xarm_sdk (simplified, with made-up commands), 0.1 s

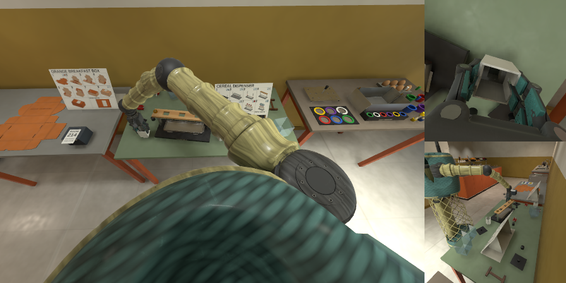R 913 24 814, -1 0 -100, 52 85 0, 57. Base. Head -34 57. Camera 108 -40 1635, 45 -30 -84, -56 -83 0
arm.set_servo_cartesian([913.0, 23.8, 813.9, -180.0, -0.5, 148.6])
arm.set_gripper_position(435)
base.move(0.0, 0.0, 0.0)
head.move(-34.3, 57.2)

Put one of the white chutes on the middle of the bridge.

arm.set_servo_cartesian([913.1, 23.9, 813.6, -179.9, -0.4, 148.6])
arm.set_gripper_position(390)
head.move(-34.2, 57.2)
